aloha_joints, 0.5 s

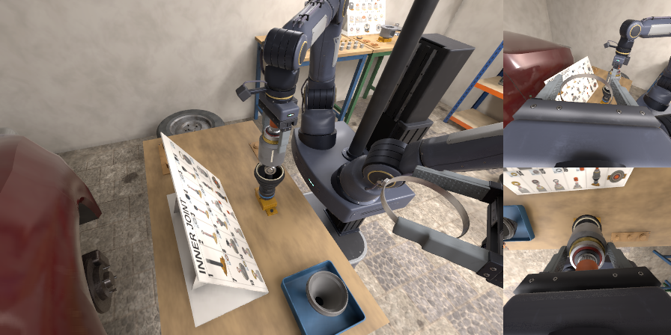R joints -61 36 -18 77 -3 84 38, 370 92 276, 0 0 -100, 15 -99 0, 76. L joints -47 -27 -78 79 37 94 -88, 328 435 438, 59 -79 -17, -80 -60 0, 92. Torso joints 405. Base. Camera 574 539 656, -22 -67 -71, -96 28 4
[-0.813, -0.463, -1.355, 1.374, 0.651, 1.635, -1.532, 0.84, -1.073, 0.620, -0.316, 1.336, -0.058, 1.462, 0.656, 0.69, 0.405, 0.000, 0.000, 0.000]

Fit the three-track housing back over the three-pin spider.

[-0.812, -0.463, -1.355, 1.375, 0.651, 1.635, -1.533, 0.73, -1.071, 0.623, -0.313, 1.352, -0.059, 1.444, 0.649, 0.59, 0.405, 0.000, 0.000, 0.000]
